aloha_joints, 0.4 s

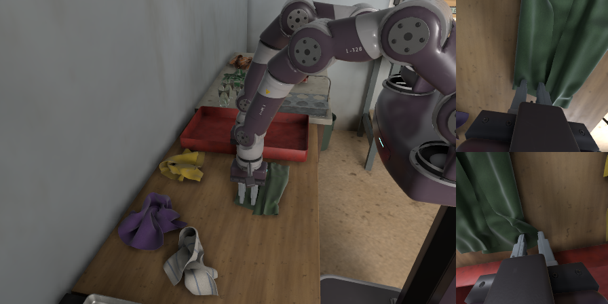R joints -5 72 -1 88 1 20 -88, 504 -152 793, 1 1 -100, 100 3 1, 26. L joints -21 47 47 61 1 24 -68, 453 40 797, 1 -1 -100, -100 -4 -1, 23. Torso joints 769. Base. Camera 319 734 1419, 22 -81 -55, -97 -26 -2
[-0.359, 0.822, 0.829, 1.063, 0.011, 0.413, -1.183, 0.24, -0.080, 1.261, -0.016, 1.536, 0.017, 0.346, -1.540, 0.27, 0.769, 0.000, 0.000, 0.000]

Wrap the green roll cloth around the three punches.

[-0.359, 0.823, 0.828, 1.062, 0.011, 0.415, -1.183, 0.24, -0.079, 1.265, -0.014, 1.534, 0.019, 0.346, -1.549, 0.17, 0.769, 0.000, 0.000, 0.000]
